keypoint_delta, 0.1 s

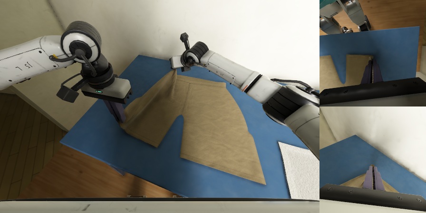R 86 403 608, -20 68 71, 96 0 27, 4. L -140 368 240, 3 100 -2, -96 4 28, 4. Base. Head 0 52. Camera 471, 0 78 62, 100 0 0

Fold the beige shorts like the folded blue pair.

R513486496505500501496500499 L520477493508501496499500499 B500500500
